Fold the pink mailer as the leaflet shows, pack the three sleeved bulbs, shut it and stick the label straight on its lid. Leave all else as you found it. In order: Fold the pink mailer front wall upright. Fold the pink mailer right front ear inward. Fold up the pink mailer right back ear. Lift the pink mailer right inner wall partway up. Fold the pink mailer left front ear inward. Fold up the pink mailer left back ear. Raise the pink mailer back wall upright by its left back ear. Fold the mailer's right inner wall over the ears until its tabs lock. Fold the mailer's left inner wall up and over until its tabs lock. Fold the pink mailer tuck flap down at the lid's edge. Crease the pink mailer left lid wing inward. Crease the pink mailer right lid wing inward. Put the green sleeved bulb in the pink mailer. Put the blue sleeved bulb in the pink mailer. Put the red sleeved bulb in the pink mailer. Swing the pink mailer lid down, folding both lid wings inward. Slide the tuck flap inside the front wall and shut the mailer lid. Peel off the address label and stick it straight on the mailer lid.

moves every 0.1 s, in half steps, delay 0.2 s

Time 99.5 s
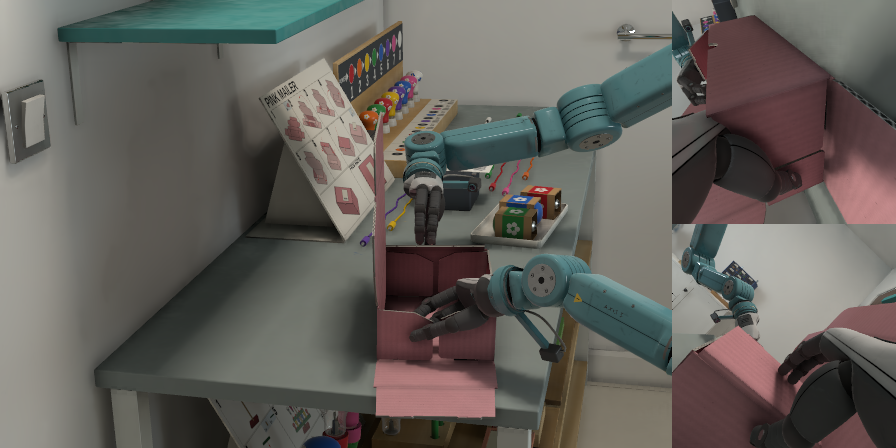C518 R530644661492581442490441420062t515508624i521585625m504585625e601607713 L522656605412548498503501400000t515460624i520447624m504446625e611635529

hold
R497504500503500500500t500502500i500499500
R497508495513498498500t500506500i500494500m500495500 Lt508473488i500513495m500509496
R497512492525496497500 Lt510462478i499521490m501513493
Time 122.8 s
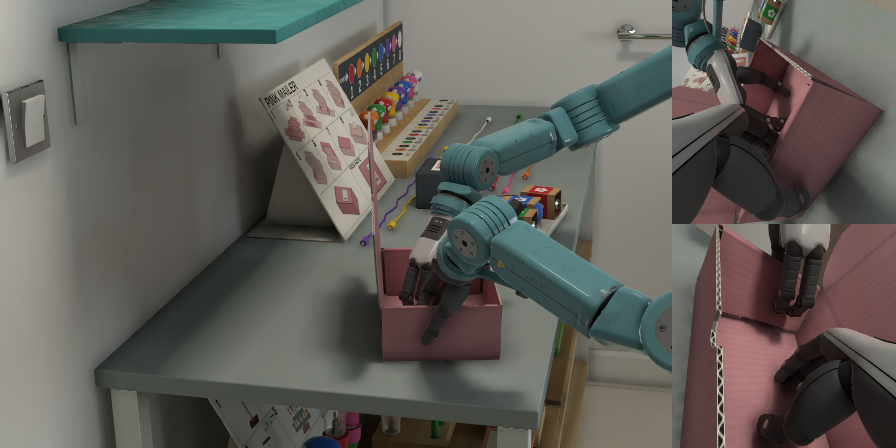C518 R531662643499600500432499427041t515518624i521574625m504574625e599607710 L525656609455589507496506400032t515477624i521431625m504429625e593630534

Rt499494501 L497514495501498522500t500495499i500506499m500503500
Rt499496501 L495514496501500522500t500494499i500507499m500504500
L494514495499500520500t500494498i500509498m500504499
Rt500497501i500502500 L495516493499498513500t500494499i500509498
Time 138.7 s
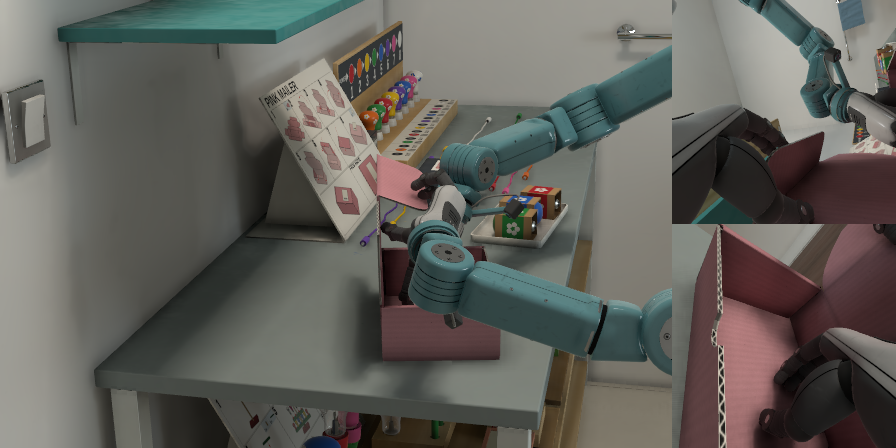C518 R530662643499600500432499427033t515525624i521571625m504574625e599606709 L520616618448516584436557449058t513491624i522419625m504418625e593633547

Rt500487501i500502500 L500494451498500472500t501501500i500499500m500498500
L500490434497500465500
Rt500486502i500503501 L498490435497500465500i500494501
Rt500485502 L498494462497500478500
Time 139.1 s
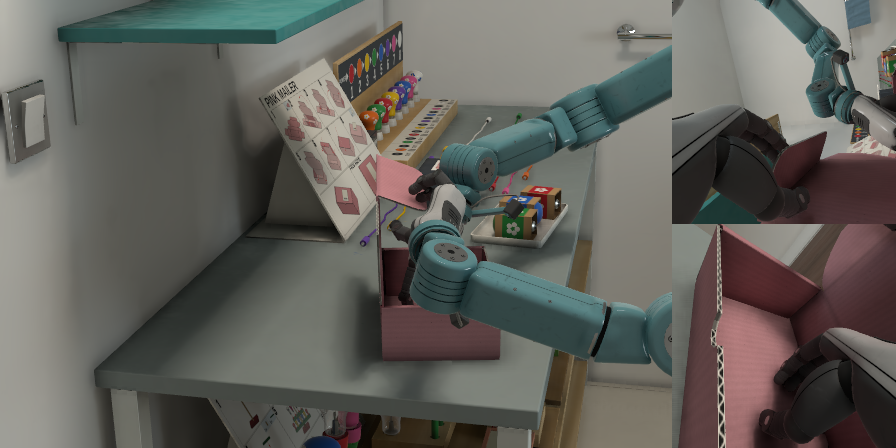C518 R530663643499600500432499427033t515524623i521570625m504574625e599607709 L520615611450523584443564448046t515481624i521420625m504421625e594632540

Ri500504501 L497502490t500501500
Rt500484501i500505500 Li500503500
R498502501500500500500t500486501i500504500 L498502501i500504499
Ri500503500 Li501505499
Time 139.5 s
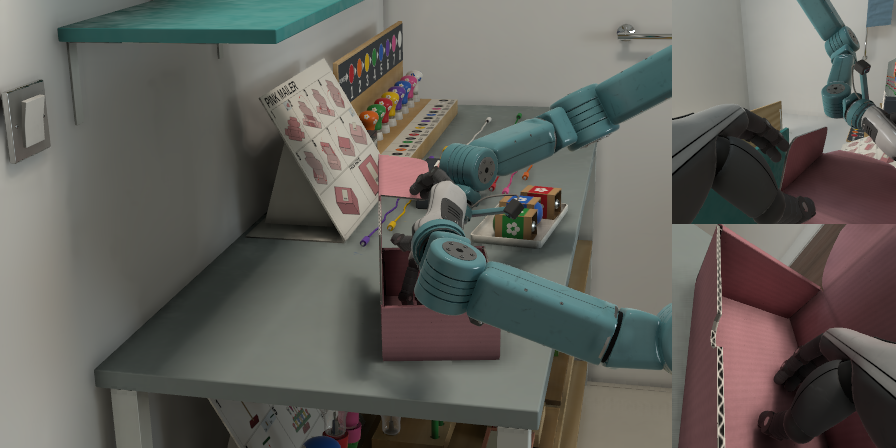C518 R530662643499600500432499427037t515521624i521572626m504574625e599606709 L520614604454531583452570447057t515488624i521414626m504418625e594631537

Rt500493500 Li501506500
Rt500504500i500499500
Rt500506500i500498500 Li500506500
Rt500508500 Li500506500
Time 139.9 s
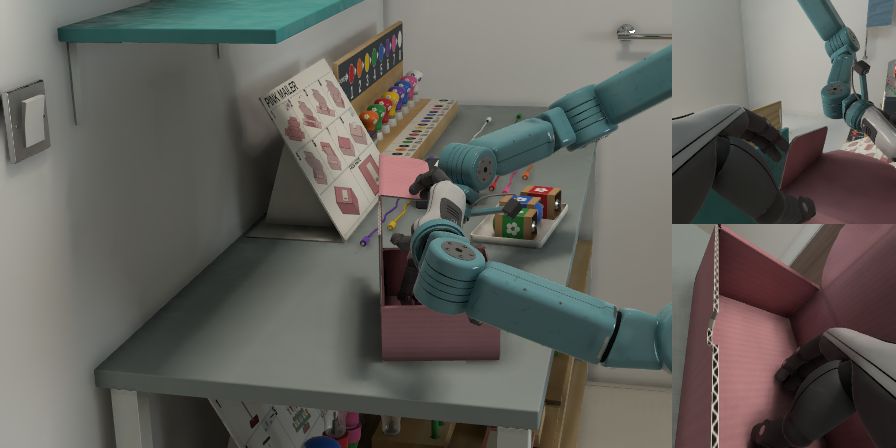C518 R530662643499600500432500427050t515510625i521575625m504574625e598606709 L520614604454531583452570447056t515488624i521416625m504418625e594631537

R500504500t499509499 L498502497499500498500i500506500
R503510500t499509499 L495500486496498491500
R506516501499500498500t500509499 L494500477494496485500
R507520503t500508499 L491502474492496481500
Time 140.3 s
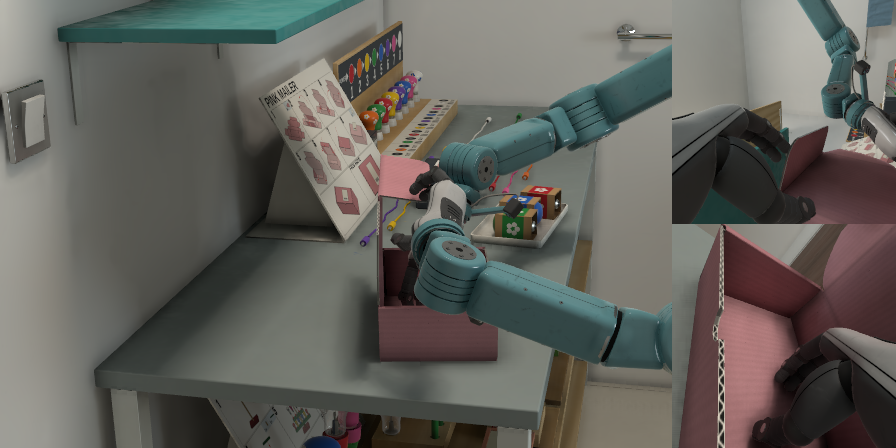C518 R530662643499600500432500427043t515515625i521573625m504574625e599606710 L520614604454532583453570447055t515488624i521418625m504418625e594631536

R508524504t501508499 L490502473491496480500
R507526503t501508499 L487498468487494475500i499500500
L486496463485492469500i500497500
Rt502508500i500498500 L483498463483492466500
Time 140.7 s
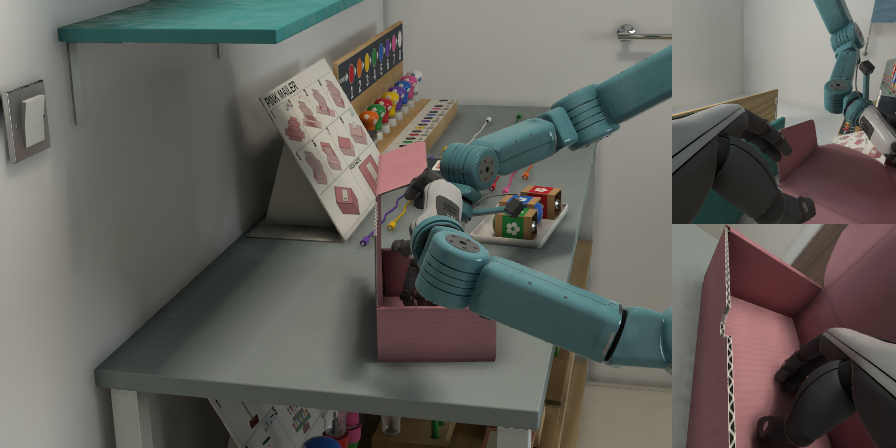C518 R531662643499600500432499427041t514518624i521575625m504574625e599607710 L519614598457544579465573441053t515488624i521422625m504418625e593628530

L483500463483492466500
Rt502509500i500497500 L482500464484492467500i500499500
L481500467487490465500i500499500
Rt503509499 L480502472490488465500
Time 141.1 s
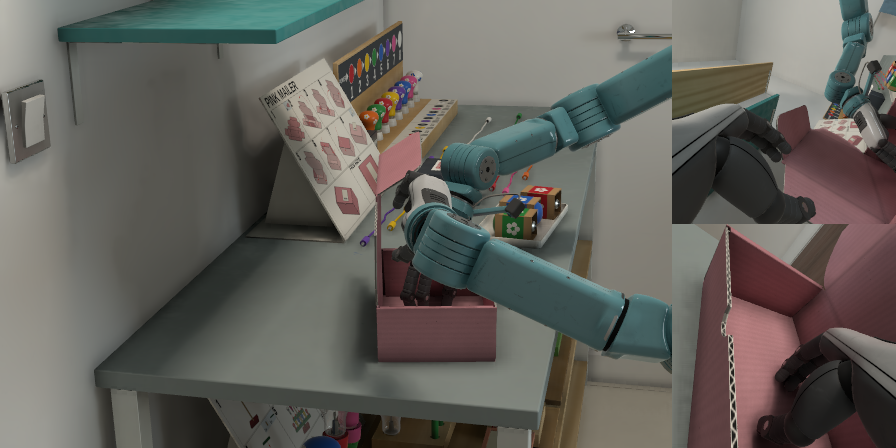C518 R531662643500600500432500427041t514519624i521575625m504574625e599607710 L516614589465563570487571430054t515488624i521419625m504418625e590622521

R504526502i501496500 L479506478492488464500
Rt503510499 L477508482496488463500
Rt503510499 L478510486499486464500
Ri500495499 L477510489500484466500
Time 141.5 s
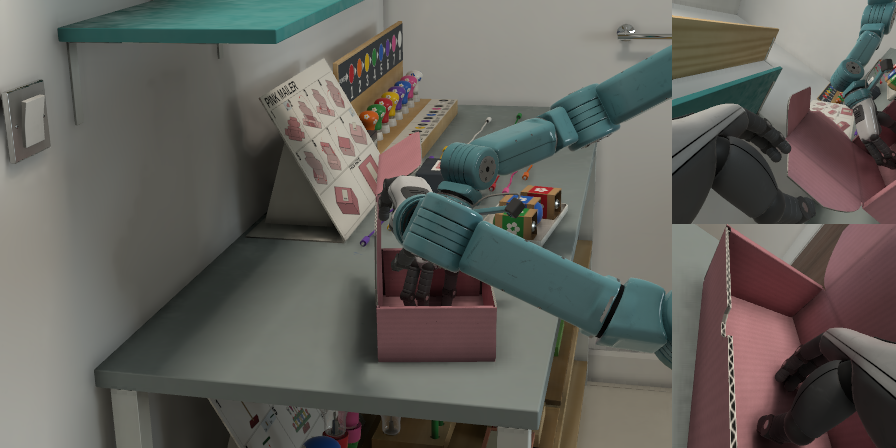C518 R531662643500600500432500427041t514519625i521575626m504574625e599607710 L513615583478575563510566425055t515488624i521418625m504418625e587617517

L477510489500484466500
Rt503511498 L476512487500484466500
Rt503510499 L476512490500484466500
L474512494502484464500
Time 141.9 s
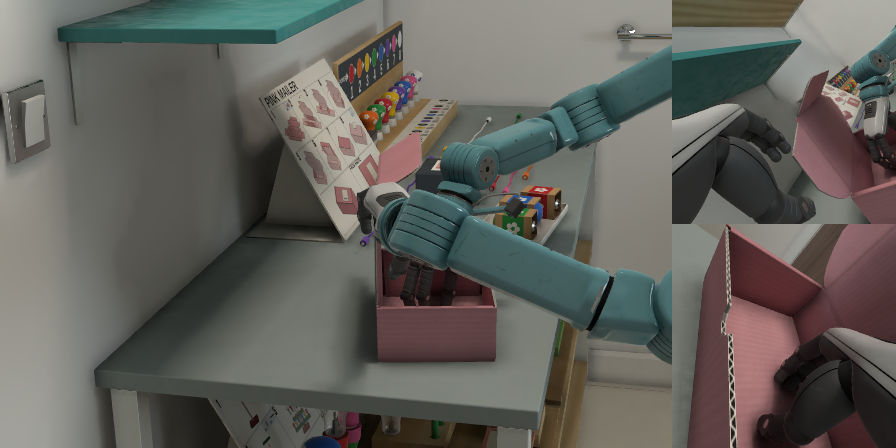C518 R531662643500600500432500427038t514520624i521571625m504574625e599606710 L510617581491579561535560428055t515488624i521418625m504418625e584614517

Ri499500500m500499500 L467512506501486467500
L458510527501490477500
Rt504510499 L455506551499494488500
Ri500501501 L461504567499498496500
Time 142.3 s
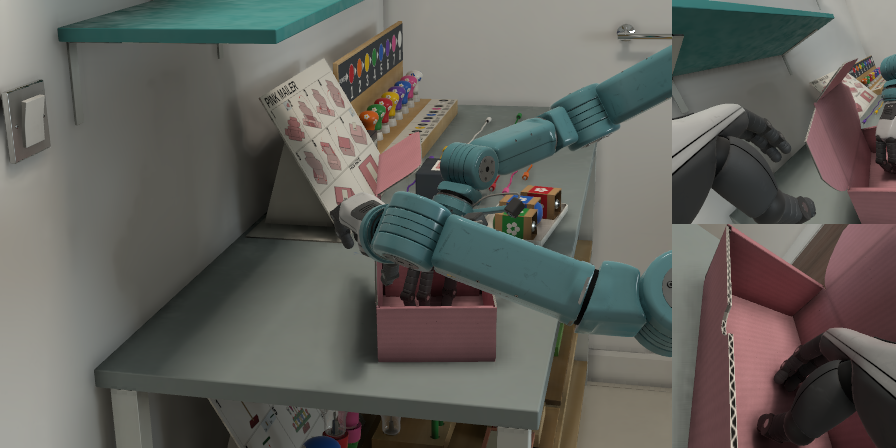C518 R531662643500600501432500427038t514520624i521571625m504574625e599606710 L504619581504579561556549433055t515488624i521418625m504418625e579611520

Rt504511499m500500501 L475502572
Ri500502501 L494502568e489500525
L514502554e503508505
Rt503507499i500504500m500501500 L538502529e523518484
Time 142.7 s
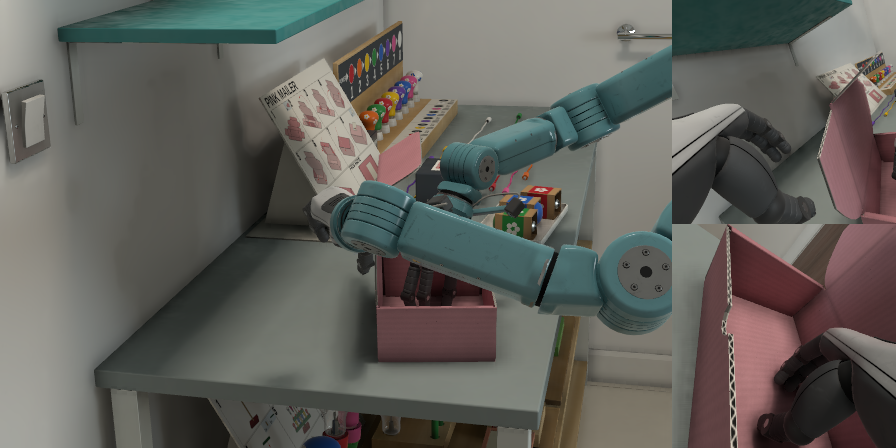C518 R531662643500600500432500426035t515522624i521570625m504573625e599606710 L498619595506579562559547434055t515488624i521418625m504418625e573610529

Rt502504499 L555504512
Ri500505501 L561504510
Rt501500501i500506501 L554506521
Rt500498501m500502501 L536504541
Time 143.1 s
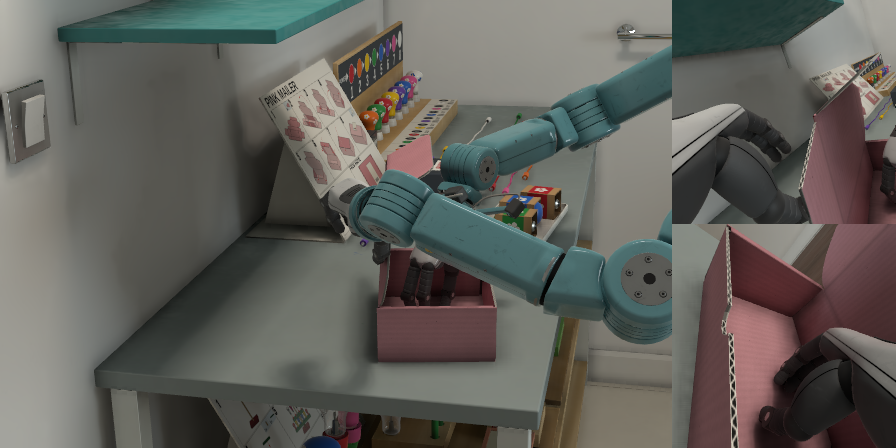C518 R531663643499600500432499427029t517528623i521570625m504572625e599607710 L507620601505579561559547434054t514488624i521418625m504418625e579614524

Rt500497501i501507501 L519502555t505501501
Rt500495501i501507501 L504500561500500497500
Rt499494501i501508501 L495500552t506498501
Rt499492501m500503501 L493500532
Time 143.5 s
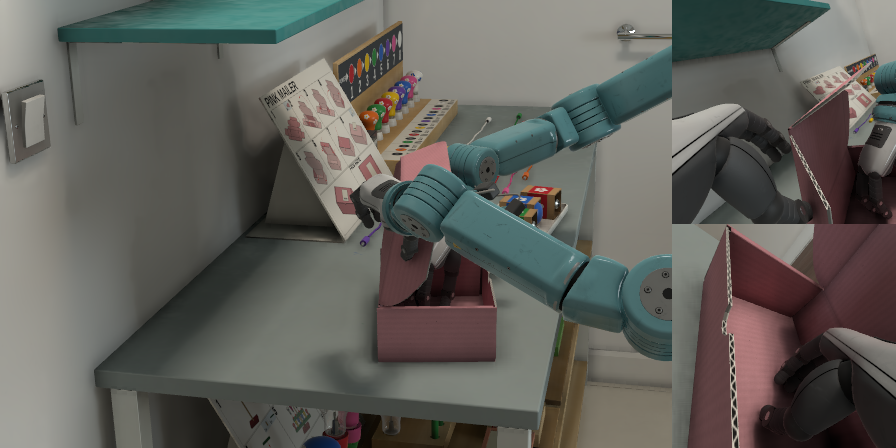C518 R531663643499600499432499427030t517527623i521571625m504572625e599607710 L514620609505579561558547434057t512491624i521418625m504418625e580616526

Rt499491502 Lt505496500
Rt498490502i500507501 Lt505495500
Rt498489502i500507501
Rt498489502 Lt503495500
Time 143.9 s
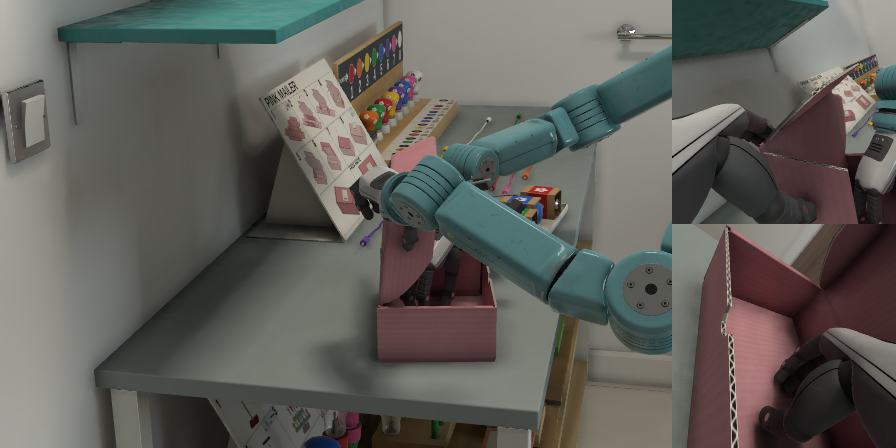C518 R531663643499600499432499427033t516526623i521574625m504573625e599607710 L514619614506579561559547434057t515490625i521418625m504418625e578616529

Rt498488502i500504501
Rt498487502i500503501
Rt499485501i500503500m500503500 L496502501
R510514507t499478500i500509500m500509500 L487502482
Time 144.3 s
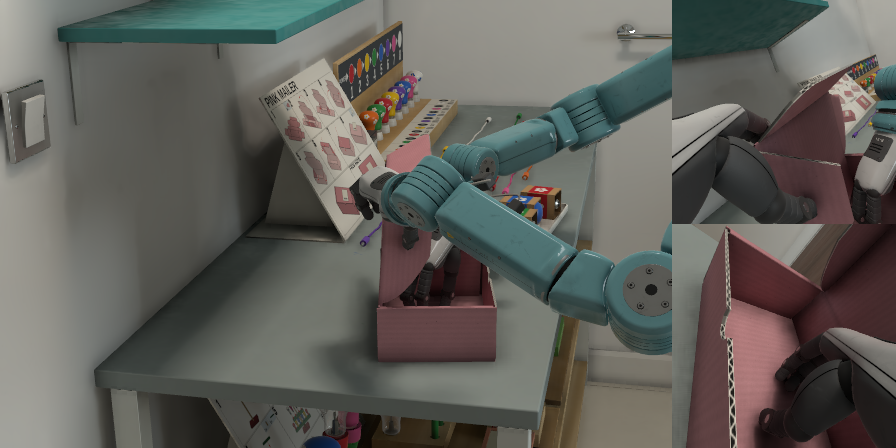C518 R531662642499600499432499427036t516525624i521577626m504574626e599607710 L514620614506579561559547434055t516489625i521418625m504418625e578616529

R513498508t499474500i500512500m500510500 L477500457500502500500t502496499
R513472505t499477499i500510499m500509500 L478502427
R513446498t500497500i500505499m500504500 L486506404499502498500t499498500
R515430497t501509500i500497500m500499500 L496510390496502498500t498502500
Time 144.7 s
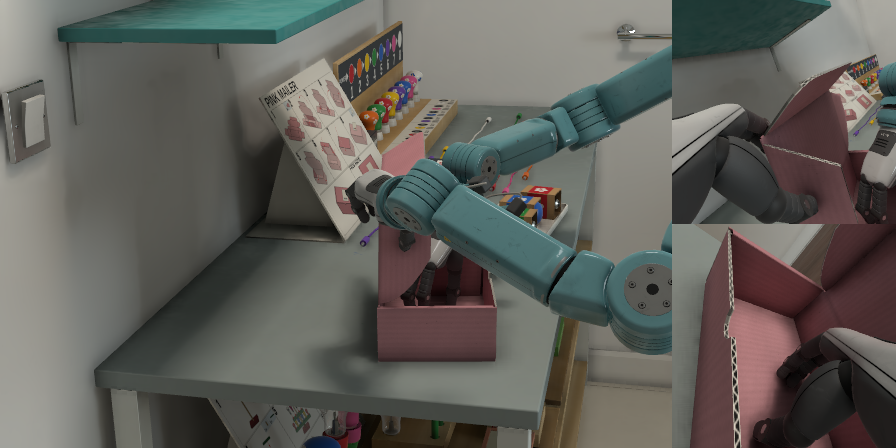C518 R533662644500600500432500427066t515504625i521586626m504583626e600606712 L511620608507579561558547434052t518486624i521418625m504418625e579615526

R517426500t501512500i500494500m500496500 L506512391496502498500t497503500
R516426508497500500500 L534510410498500497500t498503500
R516430518494500499500 L569508434498500497500
R514440537490498500500i500499500 L596504466
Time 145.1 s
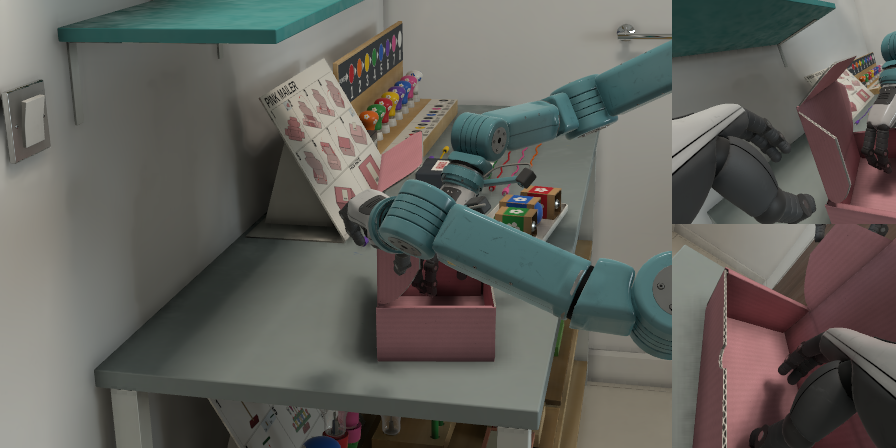C518 R536647643500600500432499427059t515509624i521584625m504583626e600601716 L511621586508580560558545432053t516487624i521418625m504418625e586613514

R511456556486498500500 L607504492496500501500
R505472570483500500500e545482554 L594512529487498502500
R504482575481500501500 L571522562474498501500
R502488579481500501500 L547528584466496504500
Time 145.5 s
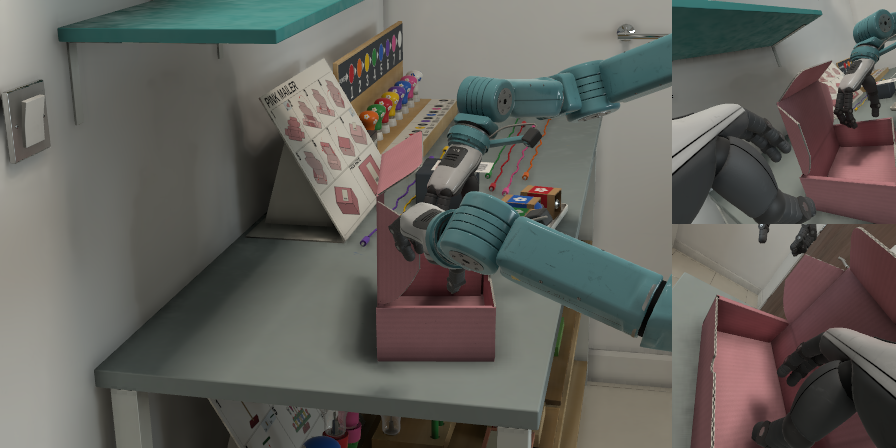C518 R538635652499600491433493426056t515512624i521582625m504582626e606597726 L531623580507582557559543431055t515488624i521418625m504418625e602612502

R502490579481500501500 L530530594465496505500
R502488579481500501500 L521530598465494505500
R502488579480502499500 L515532600462494505500
R500490579478502501500 L501534605463496504500
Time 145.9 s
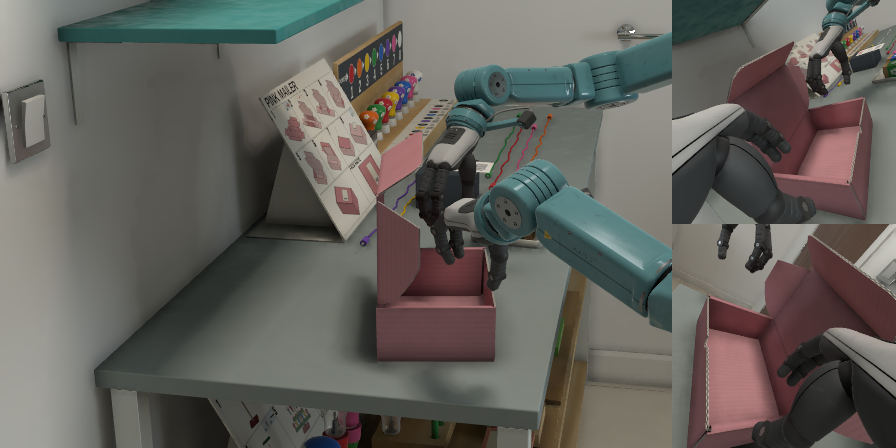C518 R539632668498597478433482428056t515512624i521582625m504582626e617595735 L541629597504593536560527424055t515488624i521418625m504418625e593614509

R493488576480502502500 L489534609468500503500
R477484568480504502500 L478540604471502504500
R462482557478508501500 L474550595474502501500
R447482543480510499500 L469564566481502501500
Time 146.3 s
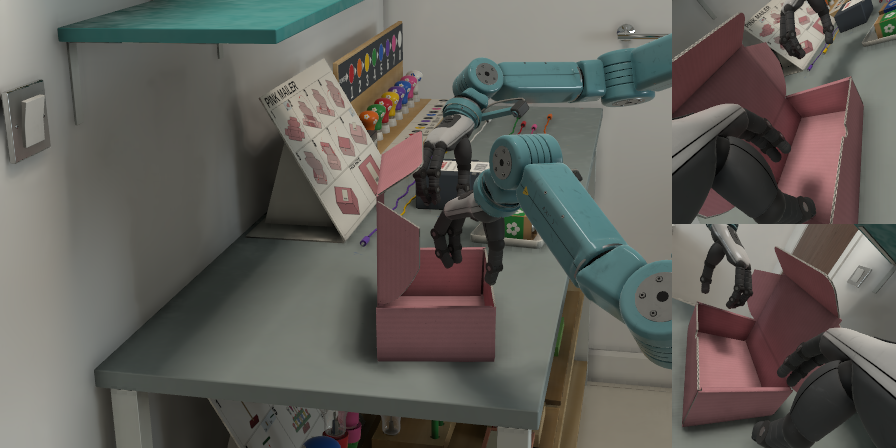C518 R538629684496593463432471433056t515512624i521582625m504582626e623596737 L540637618501599512561509421055t515488624i521418625m504418625e578619535

R434480532484512502500 L468578535
R431480524484512502500 L471580511498500501500
R432480521484512502500 L475574503
R435482522484512502500e449490470 L484558499
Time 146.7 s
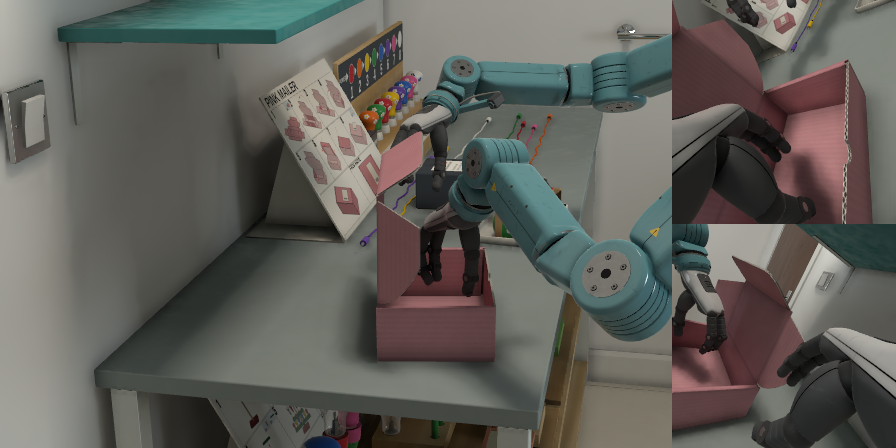C518 R526625692492587450428461443056t515512624i521582625m504582626e615597732 L534651630500600500560500420055t515488624i521418625m504418625e577621547

R439484521487512502500e452486470 L494544499
R451488518490510503500e460486472 L499534498
R464490511491508501500 L500532500
R480496507 L500526497
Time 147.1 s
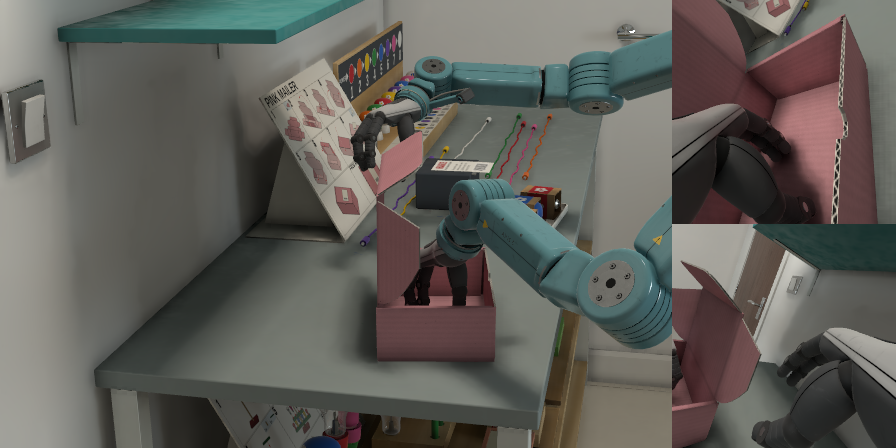C518 R513620697487580442424454454056t515512624i521582625m504582626e604595725 L531662631500600500560500420055t515488624i521418625m504418625e579623547

hold
R496502501
Lt500498501
Li500498501m499498501
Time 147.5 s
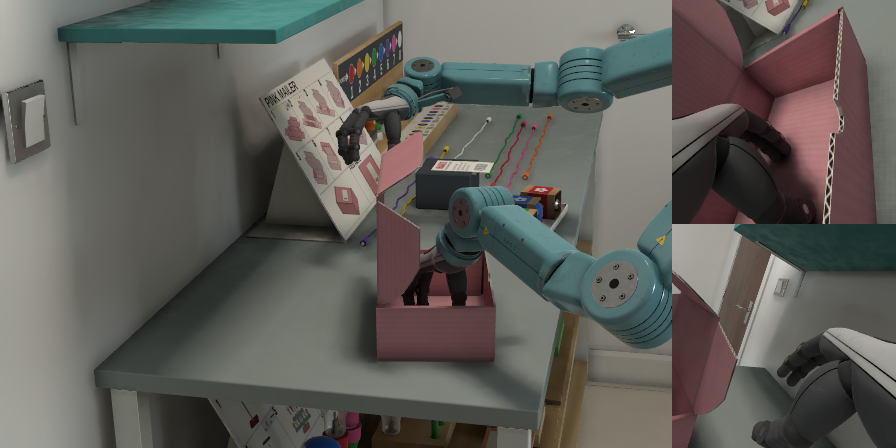C518 R509619697485578440423453457056t515512624i521582625m504582626e602594723 L531662631500600501560501420055t515490624i521420625m504419625e579623548

Lt500497501
R497502502 Li500497500
R495502503
Lt500497500m500498500
Li500498500
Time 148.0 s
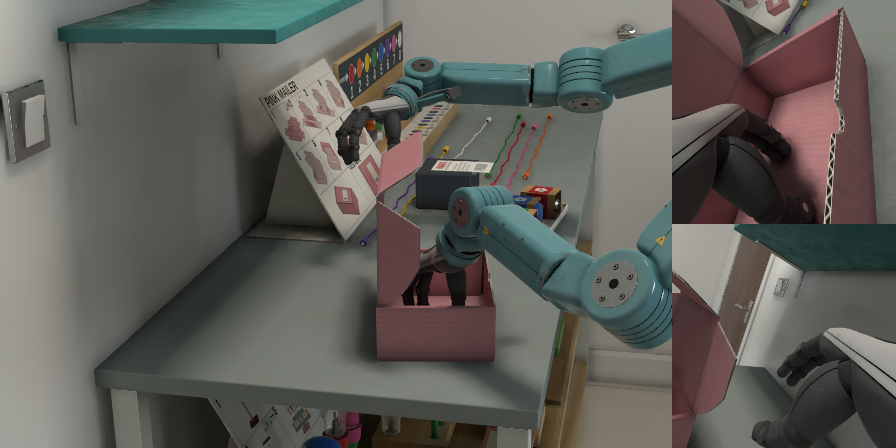C518 R509619698485578440423453457056t515512624i521582625m504582626e602594723 L531662631500600500560501420056t515489625i521418625m504419625e579623548

R497500500
Lt500496500
R493502493 Lm500498501
R480502475500496500500 Li500499500
R468502454500494500500
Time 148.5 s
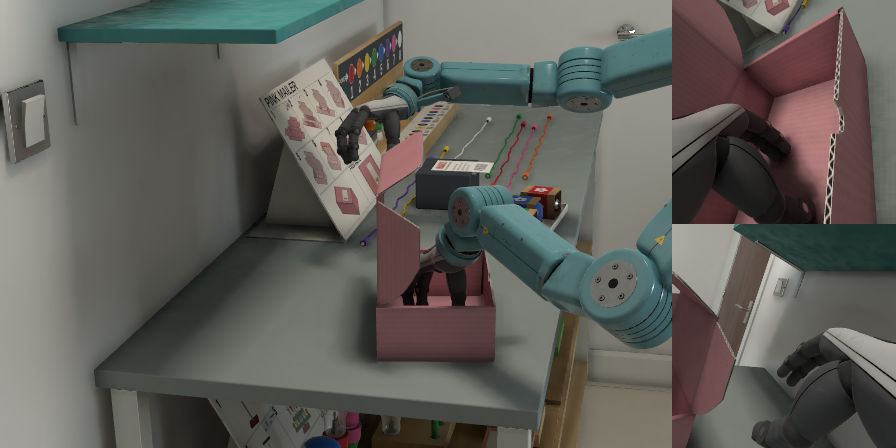C518 R509619698485578440423453457056t515512624i521582625m504582626e601593723 L531662631500600500560500420056t515489624i521417625m504418625e579623548

R462502439500492500500 Li499500500
R468502434500494500500
R480502433 Lt500495500
R497502443502498499500
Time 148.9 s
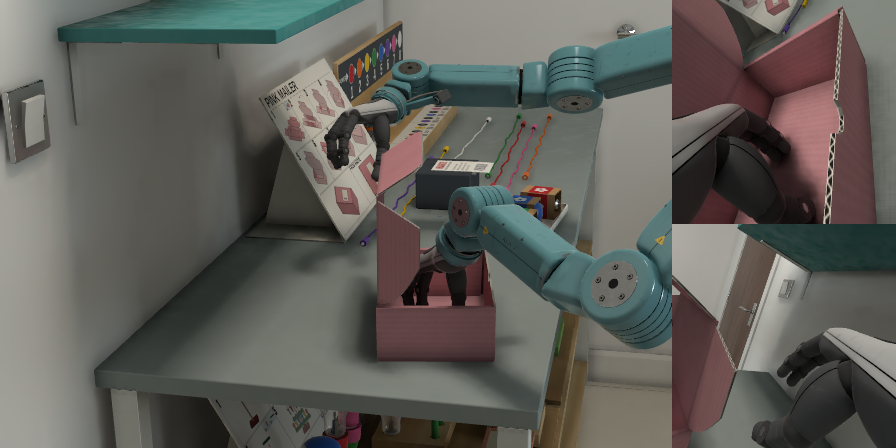C518 R503619687488578439425452454056t515512624i521582625m504582626e593591714 L531662631500600500560500420056t515489624i521417625m504418625e579623548

R520502459500496500500 Li500501500
R539504475500494500500 Lm501498501
R550506484500492500500e541520540
R550506484499488498500
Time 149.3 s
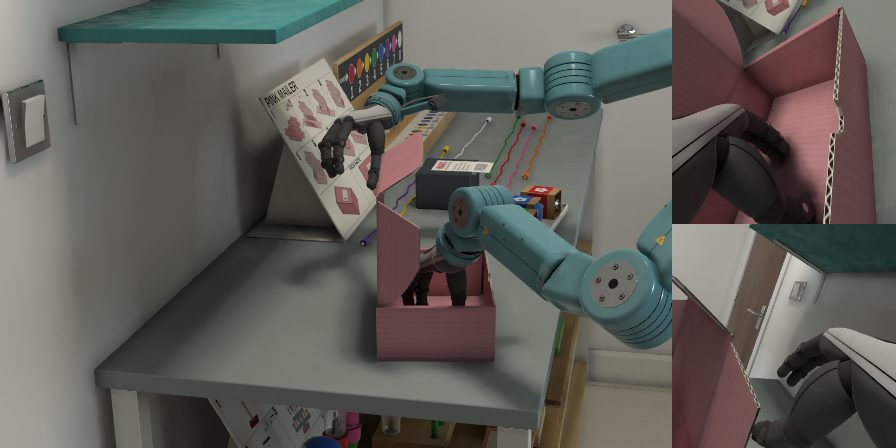C518 R505619676489579439426453452056t515512624i521582625m504582626e597596717 L531662631500600500560500420056t515489624i521417625m504418625e579623548

R547508476499484498500 Lt500494500i500501500
R536506465499482498500
R520504452499484498500t503500501 Li501502500
R504502443499490498500t504500501
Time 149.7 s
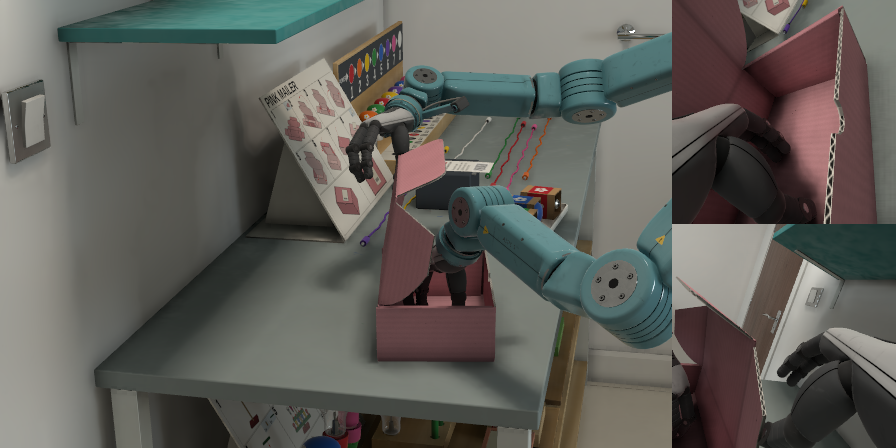C518 R516620672495579439431453445055t512512624i521582625m504582626e603599721 L531662631500600500560500420056t515489624i521417625m504418625e579623548

R492500444t505501501 Lt499493500m500498501
R489498456498498501500t505503500
R491500474t505504500
Rt504505500
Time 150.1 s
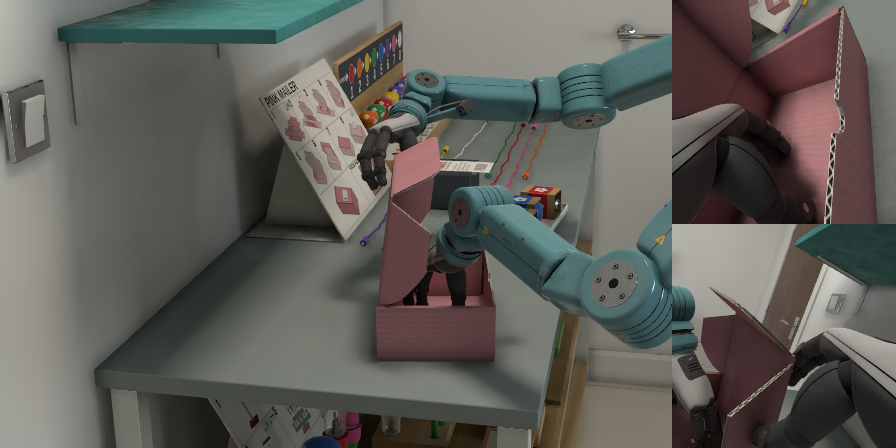C518 R517620662500579438435453441059t514508625i521582625m504582626e600600717 L531662631499600500560500420056t515489624i522418625m504418625e579623548

Rt504505500 Lt499492501i499502501
Rt504505500
Rt504505500 Lt499492500
Rt504506500
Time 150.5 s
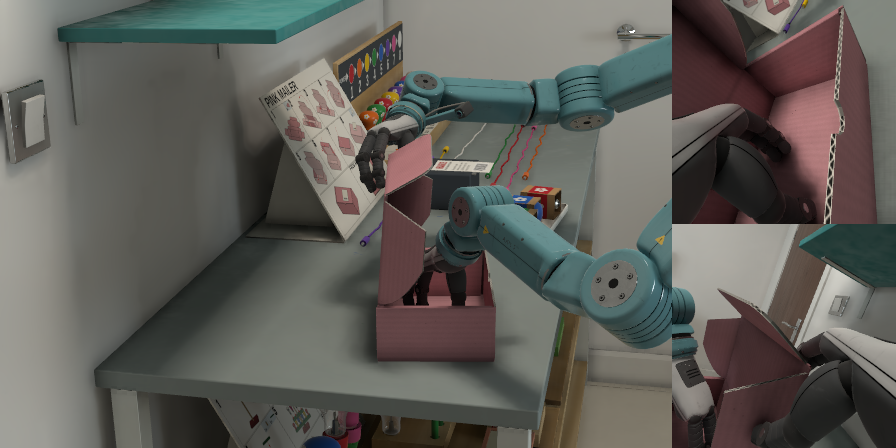C518 R517620660499579438435453440057t515510624i521582625m504582626e600600717 L531662631500600500560500420056t515489625i521418626m504418625e579623548

Li500501500
Lm499498501
Rt503505500 Li500501499
R496502501 Lt500494499i500498499m499495500
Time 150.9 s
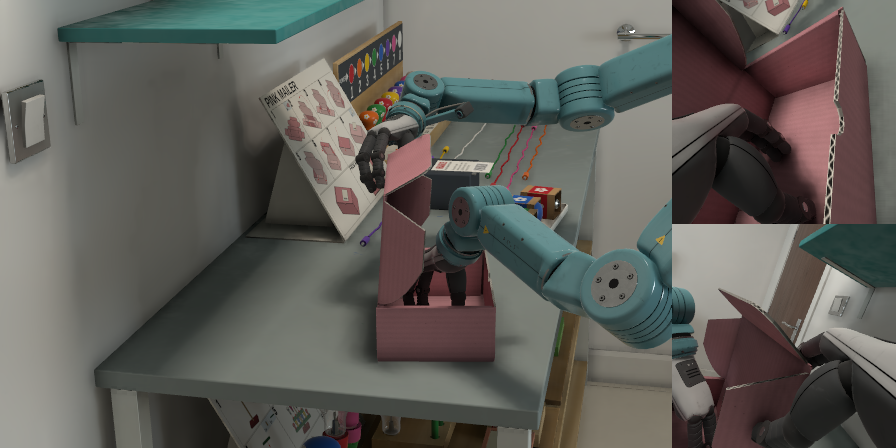C518 R517620660499579438435453440056t515511624i521582625m504582626e600600717 L531662631500600501560501420056t515489625i521418626m504418626e579623548

R491500521 Lt500496500i500496500m500493501
R488500548 Lt500497500m500493501
R492502575500502497500 Lt500498500i500496500m500493501
R500506593t500503500e506478523 L502524496t500499500
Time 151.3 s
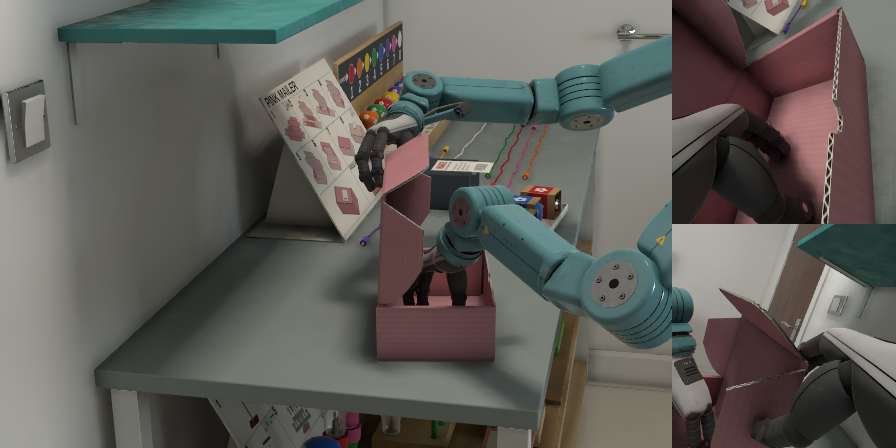C518 R516620664499578438435452441054t517514625i521582625m504582626e599599717 L531662631500600500560501420056t515488624i521417626m504416625e579623548

R508510605503502498500t498498500 L505502497t499500500i500496500m500493501
R515512604505500497500t497496500 L509474496t500501500
R539508583 L516434498t500503500i500499500
R569504556 L519402496t500504500i500501500m500502499
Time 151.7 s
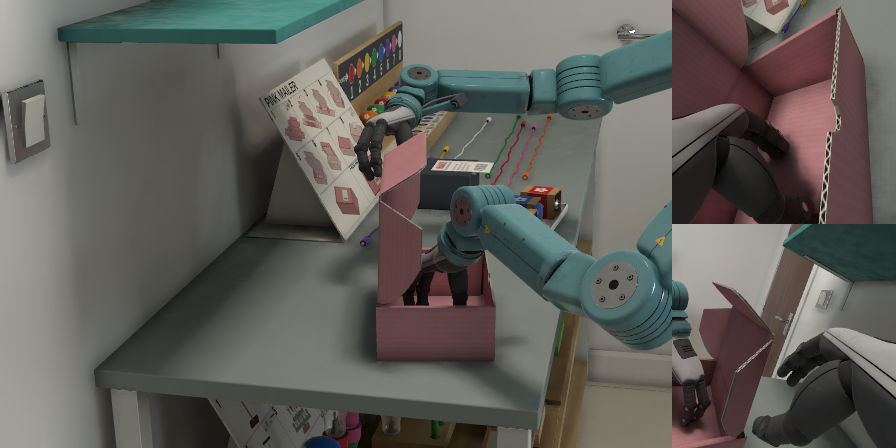C518 R518621685500579439434455440053t516514625i521582625m504582626e601595722 L532661631500600500560500420061t515488624i521413626m504410626e579623547

R591504528 L521394488502500499500m500504499
R597502505 L519398474506500498500m500504499
R583502493500500497500e586502549 L512420445518502497500i500501500
R563500492 L504442416528504495500
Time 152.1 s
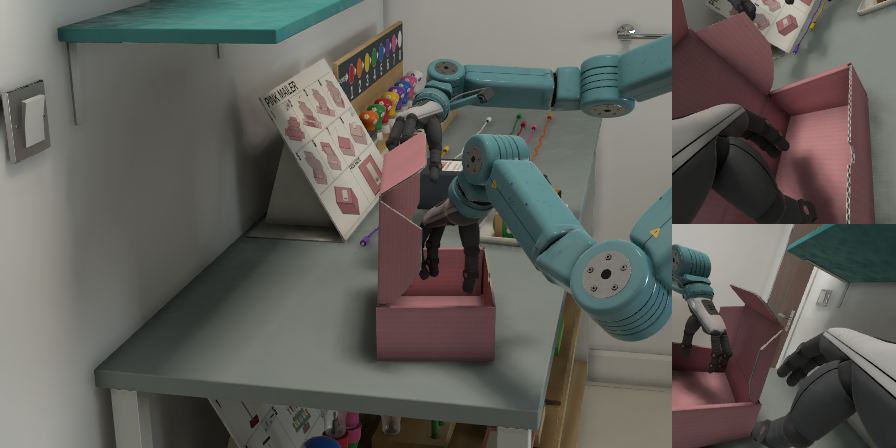C518 R535622693500580440434455440055t515512625i521582625m504582626e619599734 L536639628500600502560502420063t515492624i521414626m504413625e575618544

R535500495 L499462398534504493500
R513500498 L497472392537504493500
L496478390537504493500
L494480391535502495500
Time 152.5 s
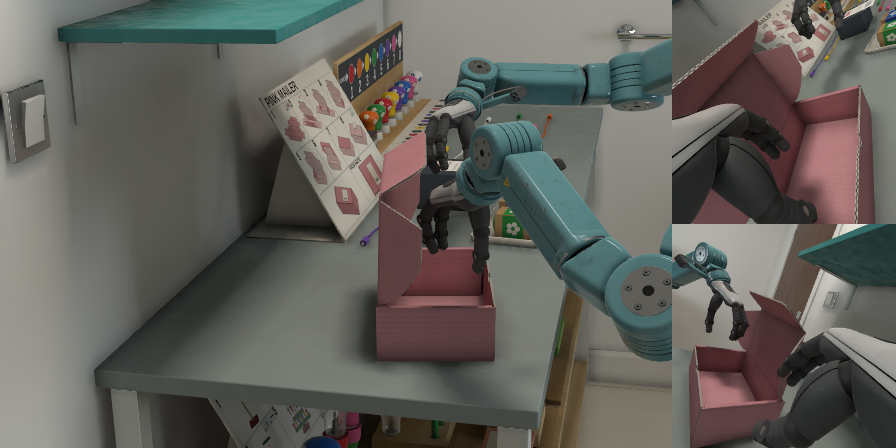C518 R544622692501580440433456440055t515512625i521582625m504582626e628598739 L537629609504597525558518421063t515492624i521414626m504414625e583617522

L494480391535502495500
L495482396535502495500
L495484413531502495500
L496488436524502495500
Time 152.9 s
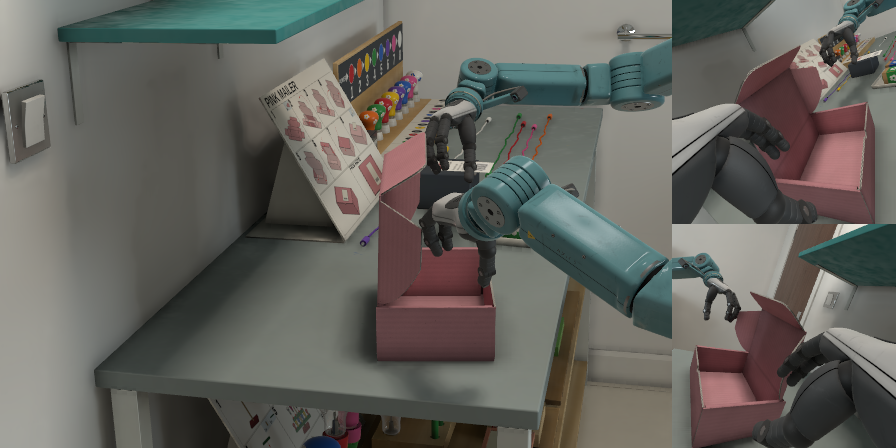C518 R544622692501580440433456440055t515512625i521582625m504582626e628598739 L536624587508587550558537427063t515492624i521414626m504414625e599612503

L499494464513502498500
hold
hold
hold
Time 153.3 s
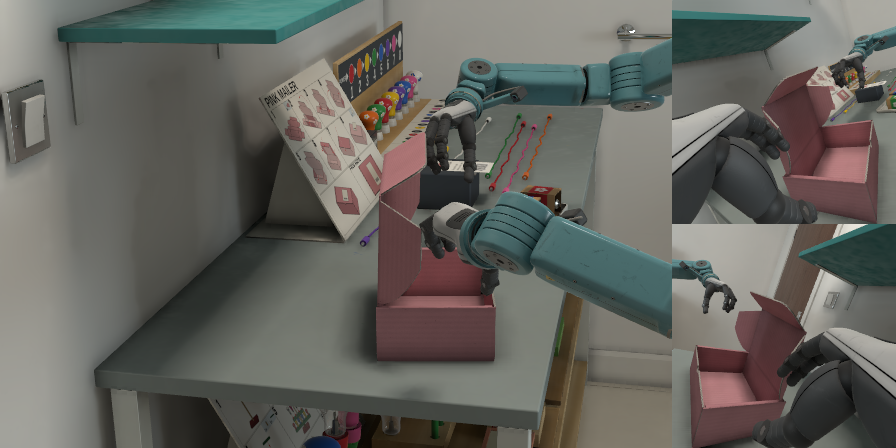C518 R544622692501580440433456440055t515512625i521582625m504582626e628598739 L535622578509580559557544431063t515492624i521414626m504414625e604612500

hold
hold
L502500499
R502500499 L502498499
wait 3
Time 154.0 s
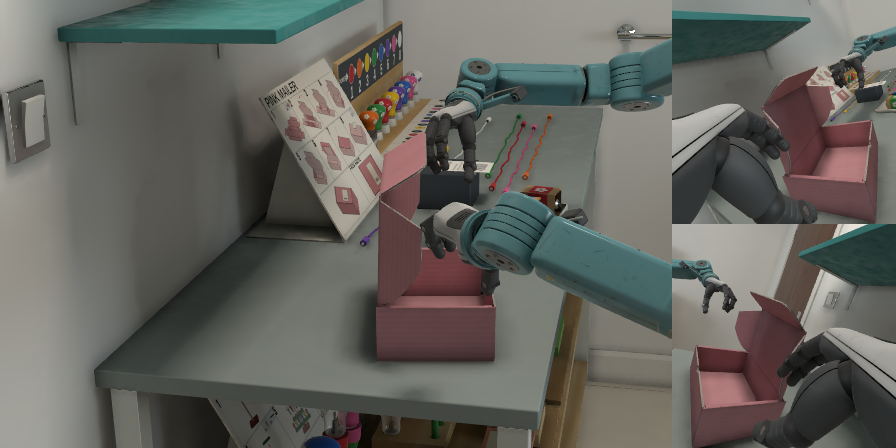C518 R544622692501580440433456440055t515512625i521582625m504582626e628598739 L536622578510580559557544431063t515492624i521414626m504414625e604611500

B499497501
B495486504
B489471507
L505498507 B486459510
B485457510
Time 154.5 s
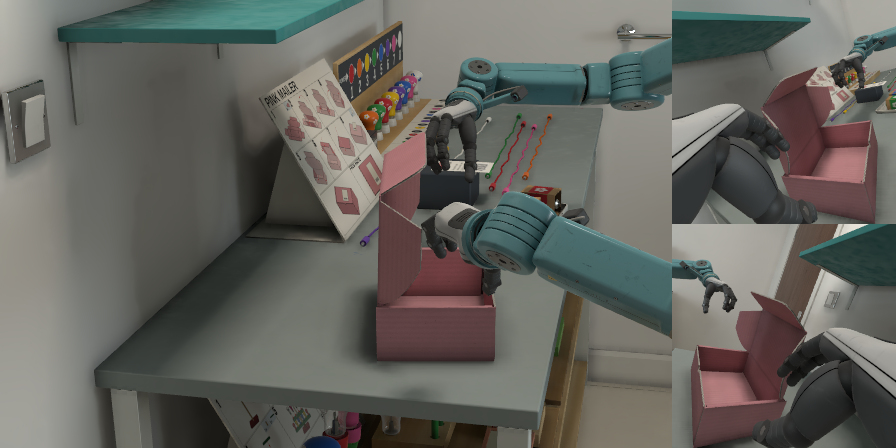C518 R545622693502580440433457439055t515512625i521582625m504582626e630598744 L538622580509580559558544432063t515492624i521414626m504414625e609611505

B487464509
B492479505
hold
hold
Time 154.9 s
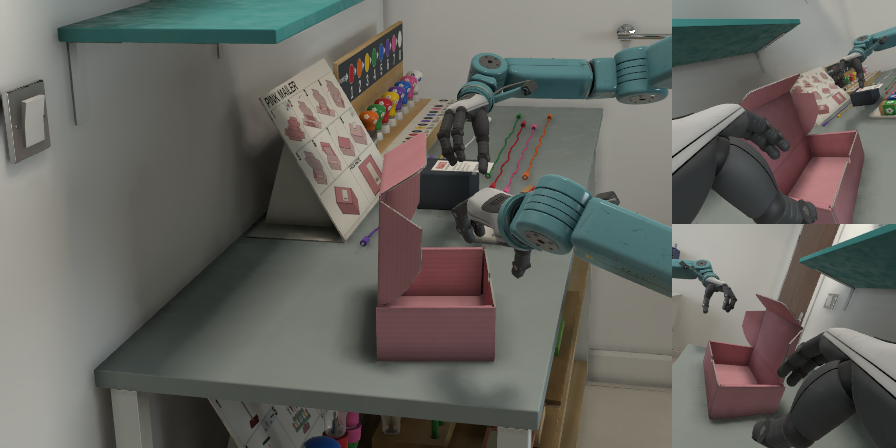C518 R553622707503580440435456438055t515512625i521582625m504582626e635598757 L549622594507580559560544433063t515492624i521414626m504414625e620611518

hold
R501500502
hold
hold
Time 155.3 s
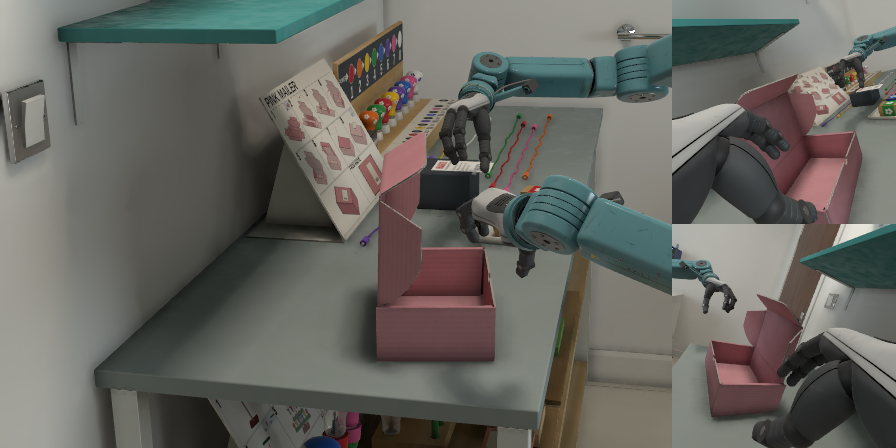C518 R552622707504580440435456438055t515512625i521582625m504582626e635598757 L548622593507580559560544433063t515492624i521414626m504414625e620611518

hold
R513504511513498508500i500499500
R523510523524496517500
R529512526531496522500
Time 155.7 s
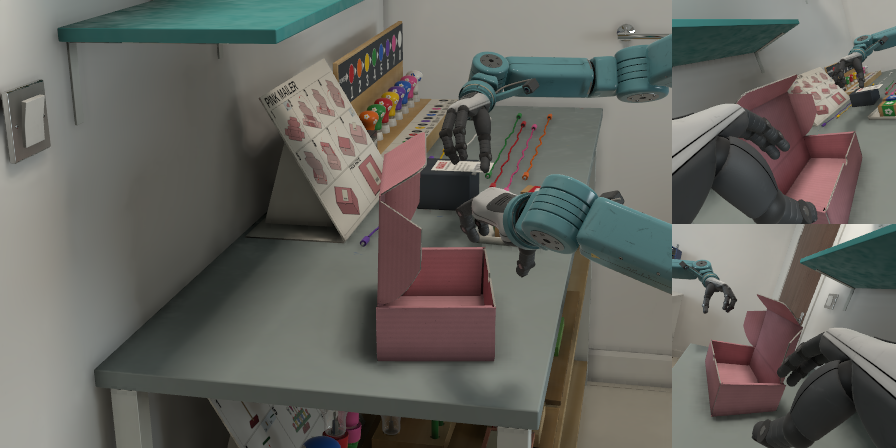C518 R553622707503581441436456437055t515512625i521582625m504582626e636597758 L548622593507580559560544433063t515492624i521414626m504414625e620611518

R530514525532496521500
R529512526532496521500
R529514526531496520500
R529514526531496520500
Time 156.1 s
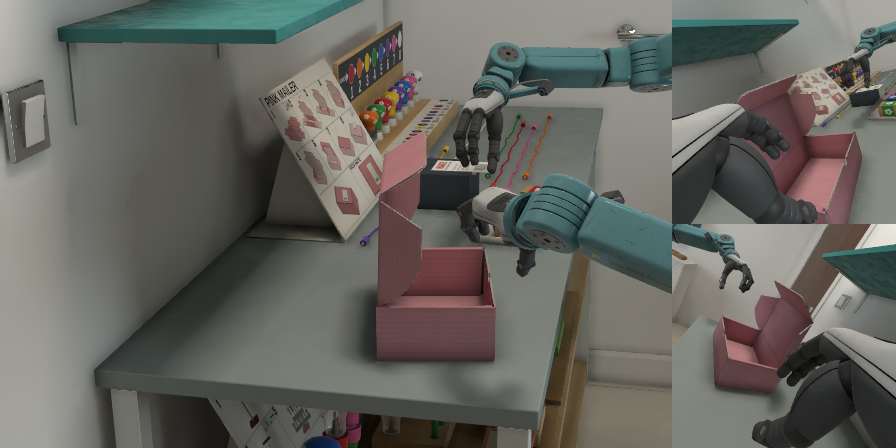C518 R558625713491592461444463426055t515512625i521581625m504582626e645592762 L548622593507580559560544433063t515492624i521414626m504414625e620611518

R530514525531496520500
R530514525531496522500
R529516526531494522500
R529516526531494520500
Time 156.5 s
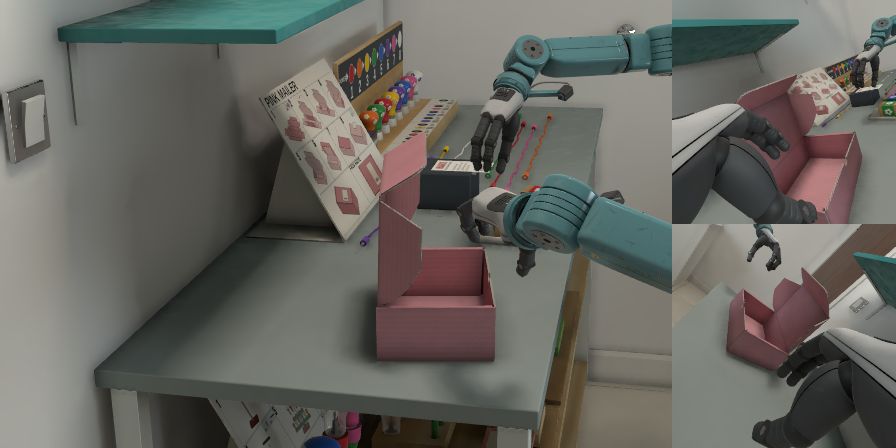C518 R564628720478596482451473417055t515512625i521581625m504582626e654586766 L548622593507580559560544433063t515492624i521414626m504414625e620611518

R529516526531496520500
R530516525531496520500
R530518525531496520500
R529518526529496521500
